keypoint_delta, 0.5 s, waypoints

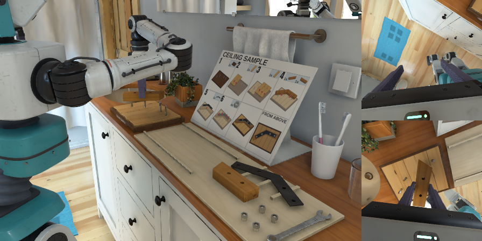R -153 330 1160, 0 100 -1, 3 -1 -100, 43. L -649 216 1182, 0 100 0, 90 0 -43, 128. Base. Camera 439, 0 36 93, 100 1 0

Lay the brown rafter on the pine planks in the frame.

R469508571515500491485501514 L500500500500500500500500500 B500500500
